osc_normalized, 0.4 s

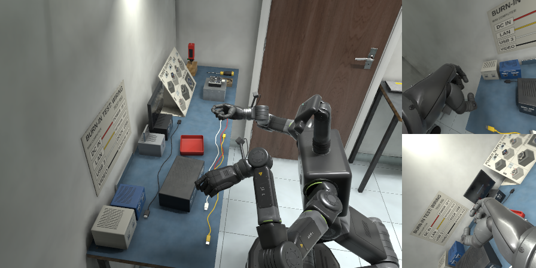R 516 -192 281, 74 68 -2, 67 -74 -7, 17, tips 17 24 106, 17 69 107, 6 43 75, -10 40 66, -21 39 60. L 494 267 280, 42 -3 -91, -79 -50 -35, 17, tips 17 -24 106, 17 -70 108, 6 -43 74, -10 -40 66, -21 -39 59. Base. Camera 415 1005 1112, 11 -78 -62, -99 -15 2

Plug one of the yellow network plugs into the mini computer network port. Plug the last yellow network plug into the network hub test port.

[0.000, 0.000, 0.000, 0.000, 0.000, 0.000, 0.64, 0.000, 0.000, 0.000, 0.000, 0.000, 0.000, 0.000, 0.000, 0.000, 0.000, 0.000, 0.000, 0.000, 0.000, 0.000, -0.035, 0.041, -0.186, 0.349, 0.233, -0.120, 0.64, 0.000, 0.000, 0.000, 0.000, 0.000, 0.000, 0.000, 0.000, 0.000, 0.000, 0.000, 0.000, 0.000, 0.000, 0.000, 0.000, 0.000, 0.000]
